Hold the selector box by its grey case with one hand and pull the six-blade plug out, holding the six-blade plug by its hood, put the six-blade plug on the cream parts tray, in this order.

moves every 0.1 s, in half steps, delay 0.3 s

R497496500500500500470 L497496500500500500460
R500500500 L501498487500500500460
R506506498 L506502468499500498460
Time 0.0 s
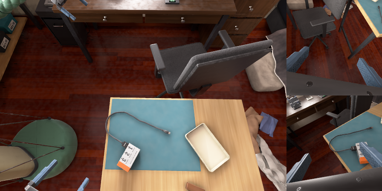C568 R440632240536551578591501458110e356698142 L410646433571564470460502408110e255659438

R512512496498502501500 L515508442499502498460
R518518497496502501500 L523514419499502498472
R525524497496502501500 L525516405
R532530496496502501500 L527518398499502498500
R534532495494502502500 L527514401499502496500
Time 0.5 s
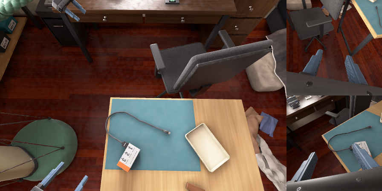C568 R442634239536552578590501457080e356698142 L413648424571563469459501409043e257660437

R535536497494502502500 L527514398
R536536496494504502500 L526516400499502498500
R535538497495504504500 L526516397498504497500
R535538497497502502500 L527516398
R535538497496502501500 L528516396499502498500
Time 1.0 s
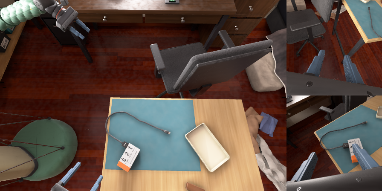C568 R452645238536556574590501456080e357698142 L421653396572562468458502409042e265666432

R536538498494504502500 L526516397499502498500
R534538500494504502500 L527516401498502497500
R533538501494502502500 L526516400
R533538501494502502500 L526516397499502498500
R531540502494504502500 L528516396498502497500
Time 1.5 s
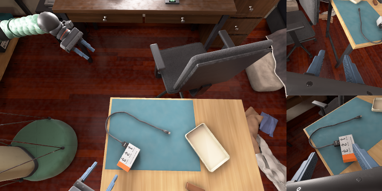C568 R463656238537560571588501453080e358697142 L430659368572560465456501410042e278672425

R527540503494504502500 L529516400498502497500
R521534505e512492499 L526516400
R516528505496502501500e512494499 L526514400499502498500
R511520505e511498502 L526516400
R505512504 L527516398499502496500
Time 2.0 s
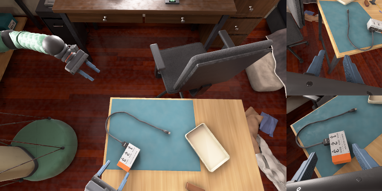C568 R472668239537565567587500451080e361696142 L438664339573558463455500411042e292678414

R501504502 L526516397
L527516401498502497500
L530520399
L531522403499502498500
L531526400499502498500
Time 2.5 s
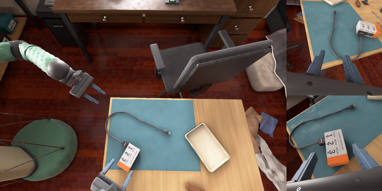C568 R475673240537566565587500451080e362696142 L446670311573556461453501412042e306683399

L531526403498502497500
L532528408
L534530411500502497500
L529524427500502497500
L518516450
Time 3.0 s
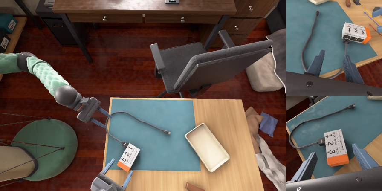C568 R475673240537566565587500451080e362696142 L456678284573554459451500413042e319688380

L509510471499500498500
hold
hold
R497498500
hold
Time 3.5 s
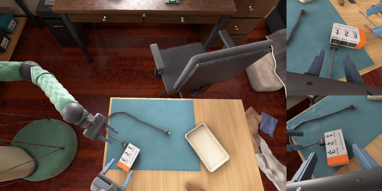C568 R475673240537566565587500451080e362696142 L462683269574553458450500413042e326690366

hold
L497496500
R497492500 L496494501
L496492501
R496494501
hold
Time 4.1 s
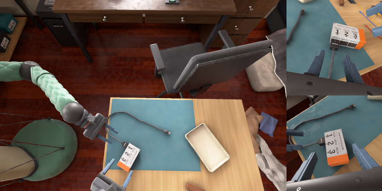C568 R475673240537566565587500451080e362696142 L462683269574553458450500413042e326690366

hold
R504508505
R508522511498500501500
R511536519
R512542523 L499498498
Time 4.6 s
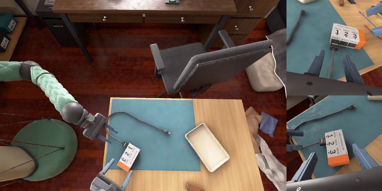C568 R475673240537566565587500451080e362696142 L462683269574553458450500413042e326690366

R511542522 L502500496
R510538520 L507502492
R506528515 L513506488e518480494
R504518509 L518510487e526462506
R501506504 L510504493e525454517
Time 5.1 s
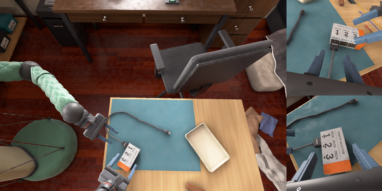C568 R479684245537567565587500451080e363698144 L463683269574553458450500413042e326690366

R498498501 L500500497e520452525
Le519450526
R497496500 Le519448523
Le520448520
Le519448519
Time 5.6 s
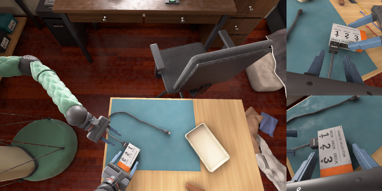C568 R480688248537567565587500451080e364699145 L466686267574553458451500413042e330681370

R497496500500500500460 Le519448516
R497496500500498500460 L505502496500500500500e518464501
R497496500500498500460 L515512489e520486480
R497496500500500500490 L521516485
R497496500500500500490 L519518486
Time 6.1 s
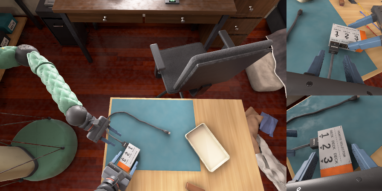C568 R480688248537567565587500451065e364699146 L466686267574553458451500413042e334668377

R494496502500500500490 L515516489
R488496507 L510510493
R481496509 L506506495e511492485
R481496509 L505504496e515482489
R486496505 L502500496e513484491
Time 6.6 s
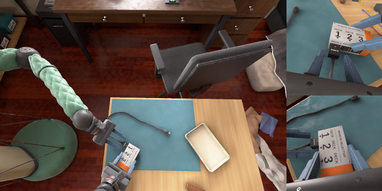C568 R479688248536567565587500451060e364699145 L471691263574553458450500413042e337667372

R494496502 L499500498e509492491
hold
L497498500500500500460
L497496500500500500460
L497496500500500500460
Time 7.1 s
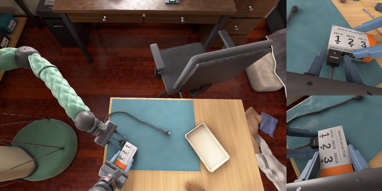C568 R477688249536567565587500451060e362699145 L473692263574553458451500413042e339664371

L497496500500500500473
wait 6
L496496498
hold
L496496498500500500500
hold
hold
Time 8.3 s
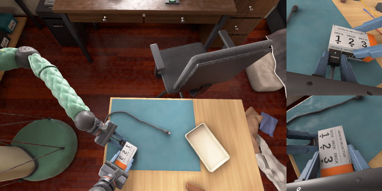C568 R477688249536567565587500451060e363699145 L473693263574553458451500413025e339664371

L490496500
L485496503
L482496506
L480496507
L479496508
R506496495500508497500 L475496510
L471496514
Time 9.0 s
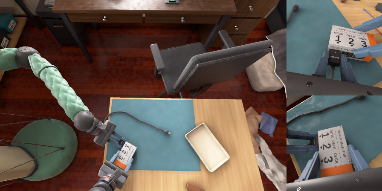C568 R476688250534567566588501453060e363699145 L472692263574553459451500413025e338666372

L471496514
L484496509
R497496500
hold
hold
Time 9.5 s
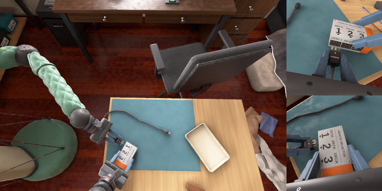C568 R477688249536567565587500451060e362700145 L466692266574553458451500413025e335667377

R505496496 L497502500
R510496493 L497506500
R513496491 L497506500
R511496492 L497504500
R506496495 L497502500
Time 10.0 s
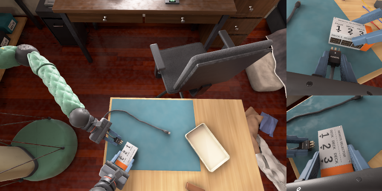C568 R478688249536567565587500451060e363699145 L466693266574553458451500413025e335667377

hold
hold
hold
R497496500500500500522 L497500500500500500523
hold
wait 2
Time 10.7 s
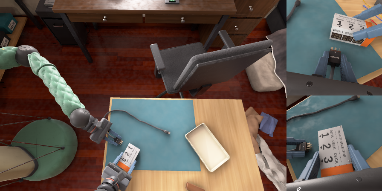C568 R480688248536567565587500451060e364699146 L466694266574553458451500413025e334668376

hold
hold
R499486498 L498490504
R498466497 L495472506e509476506
R495450496500506497500 L490448520
R495444496500516497500 L489430543
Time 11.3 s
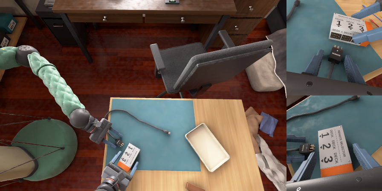C568 R480688247536567565587501451082e364699145 L466694266574552458451500413047e334669376

R494448502502524499500 L489432567
R492454506500532497500 L495446585
R486462515500536497500 L499460597e478456555
R481472521500536497500 L501464596e477454554
R478480524500538497500 L500462599e476454552
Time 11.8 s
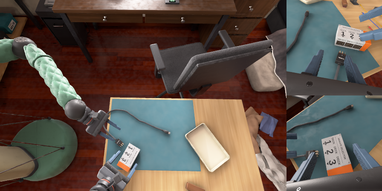C568 R479677247544566561581500442082e367698145 L464682275574553458451500413048e332660386

R476488528502538499500 L501464596
R474492529502536499468 L501464596
R476494528500536497500 L500464599
R474494529500536497500 L499464597
R472494530500536497500 L501466593e475466533
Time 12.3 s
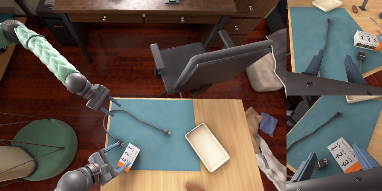C568 R475671253563565542556499417082e369702150 L465672302574553458451500413048e324648402

R473496527500536497500 L501472576
R474498526500536497500e555498534 L498478556
R475500523500532500500e576450492 L498486531
R480502517500526500500e588392451 L498492511
R484504512500522500500e594360439
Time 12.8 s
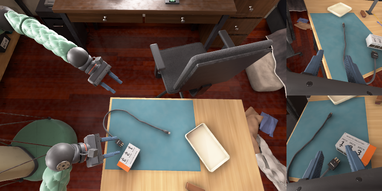C568 R468670261576563518524499403050e377707160 L466663328574553458451500413048e315639413

R483506515500520500500e596360455
R482510516500522500500e599366483
R482516516500528500500e601378506
R482524516502530499500e598388530 L497496500
R482530513502534499500e599392544
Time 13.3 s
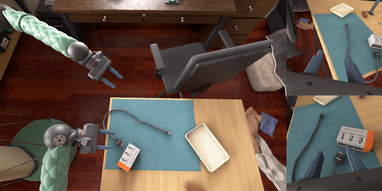C568 R463672266579562498499499400050e400680151 L466662332574553458451500413048e314638415

R483532507500534500500e592404554
R486528505500530500500e581406557
R490522503502524499500e568404549
R494510499500514500500e541436532
Re514478512
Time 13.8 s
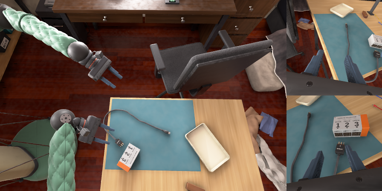C568 R459680270576561475469500405050e426649158 L466662332574553458451500413048e314638415

R496496498
hold
L499496498
hold
R509504491500506500500e506488501 L497496500
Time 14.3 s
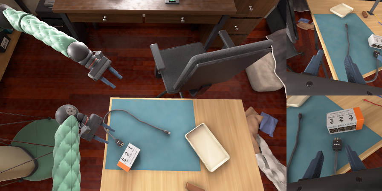C568 R458684270573560467459500409050e435636165 L466662332574553458451500413048e314638415

R521514482502512499500e508474504
R531524478502514499500e513456508
R536534474500512500500e517444513
R531534478500508500500e515452514
R517526485e511468512
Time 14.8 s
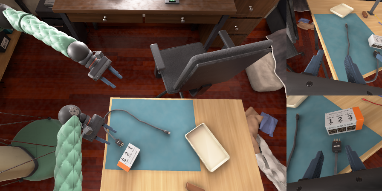C568 R460686269571560464455500411050e436633165 L466662332574553458451500413048e314638415

R506512491e508478511
R499500496500500500500e509480509
Re508486511
R499494498500500500460
R499496498500500500460
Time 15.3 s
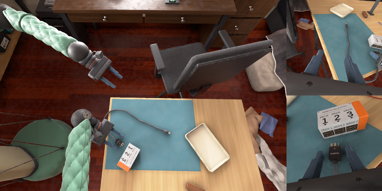C568 R467694265569560460449500414050e437626166 L466662332574553458451500413048e314638415

R498496497500500500460
R498496497500500500469
R498496497
hold
hold
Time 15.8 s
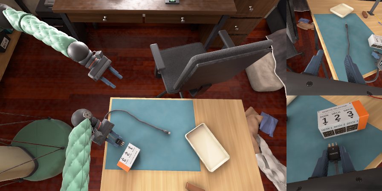C568 R467694265569560459449500414025e438626166 L466662332574553458451500413048e314638415

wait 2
R499476498500498500500
R500452500500492500500
R506428501500482500500
R516412501501472502500 L496496498
R541416502500466503500
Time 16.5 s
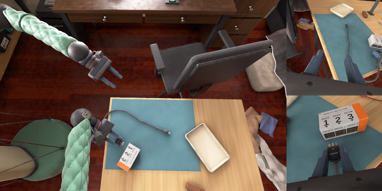C568 R467692265568561460449500414025e436628165 L466662332574553458451500413048e314638415

R567430501498464501500
R588454502498462501500e463528470 L498498501
R597480501501462502500e468516474
R602490500501464502500e476514480
R603494499501462502500e483512490
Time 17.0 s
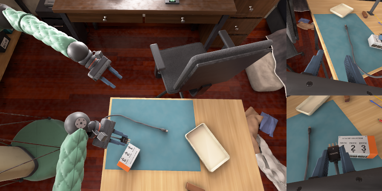C568 R479672265575563481477498403025e422646153 L466662332574553458451500413048e314638415

R602496500500462503500
R600496501501462504500
R600496501502462503500 L497496500
R599496500501464502500e519474509
R599496500500464503500e529460513
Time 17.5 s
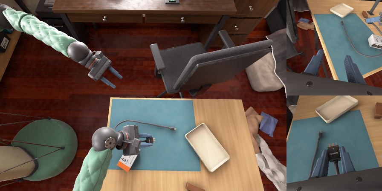C568 R508671265575566507511498401025e415650147 L466662332574553458451500413048e314638415

R597496501501462504500e537456520
R597496501502464503500
R599496500502466503500
R602494497501478502500
R602494495500492500500
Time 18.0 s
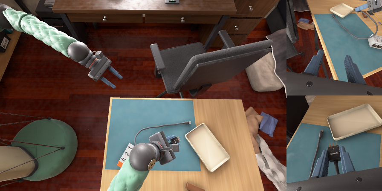C568 R535671266565569532545499411025e419645149 L466662332574553458451500413048e314638415

R602504495e566410561
R597516494e567400568
R584538493
R567556493
R542556494
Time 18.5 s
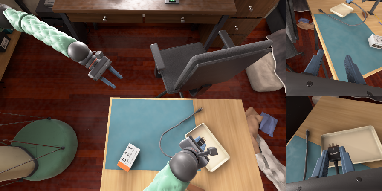C568 R564673265559570541557501418025e432630160 L466662332574553458451500413048e314638415

R519542496
R503520498
hold
L496496498
hold
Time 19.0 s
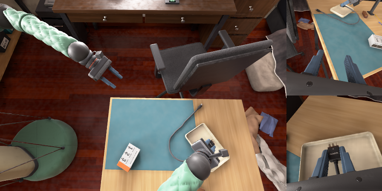C568 R578687263559570541556501417025e442614172 L466662332574553458451500413048e314638415

hold
hold
R492494499 L497496500
R492494499
hold
hold
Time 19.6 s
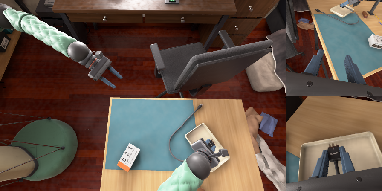C568 R578687264559570541556500417025e443614173 L466662332574553458451500413048e314638415

hold
R493510500
R492524499e520468537
R492522499499498498500e518466539
R492512499e516470533
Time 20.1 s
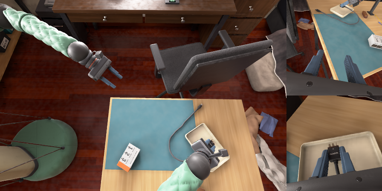C568 R578687264559570541556501417025e443614173 L466662332574553458451500413048e314638415

R492502496500500500500
hold
hold
hold
R492496499500500500527
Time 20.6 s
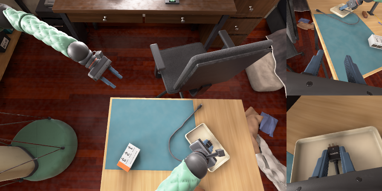C568 R578693264559569541557500418025e444611175 L466662332574553458451500413048e314638415

hold
hold
hold
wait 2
R488482497
R486466495
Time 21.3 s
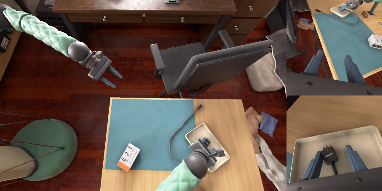C568 R578693264559569541557500418052e444611176 L466662332574553458451500413048e314638415

R477446489
R464428482 L496496498
R453422470e462566451
R444428467
R446442470
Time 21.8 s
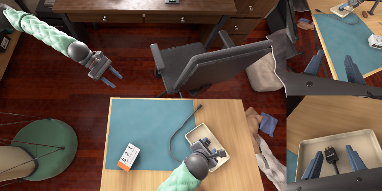C568 R577687263559569541557500418052e441616170 L466662332574553458451500413048e314638415

R459458478
R475476489
R489490498 L497498500
hold
hold
